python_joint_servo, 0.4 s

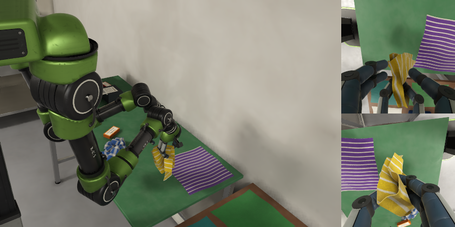R joints -22 7 103 -10 -72 -155, 542 -37 231, 0 11 -99, -100 1 0, 0, tips 0 -7 146, 12 4 147, -12 4 148. L joints -24 8 109 -11 -78 -156, 531 30 272, 0 -11 -99, 100 0 0, 35, tips 0 27 145, 12 -26 146, -12 -26 146. Torso joints 842. Base. Camera -121 -848 1071, 54 66 -52, 80 -59 9
right.servo_j([-0.390, 0.131, 1.803, -0.180, -1.250, -2.703])
right.gripper.move(0.000)
right.move_thumb(0.000, -0.007, 0.146)
right.move_index(0.012, 0.004, 0.147)
right.move_middle(-0.012, 0.004, 0.148)
left.servo_j([-0.418, 0.144, 1.910, -0.192, -1.368, -2.716])
left.gripper.move(0.035)
left.move_thumb(0.000, 0.027, 0.145)
left.move_index(0.012, -0.026, 0.146)
left.move_middle(-0.012, -0.026, 0.146)
torso.move(0.842)
base.move(0.000, 0.000, 0.000)

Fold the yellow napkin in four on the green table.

right.servo_j([-0.380, 0.130, 1.808, -0.173, -1.252, -2.713])
right.move_thumb(0.000, 0.023, 0.126)
right.move_index(0.012, -0.019, 0.133)
right.move_middle(-0.012, -0.022, 0.133)
left.servo_j([-0.401, 0.157, 1.948, -0.180, -1.415, -2.740])
left.gripper.move(0.036)
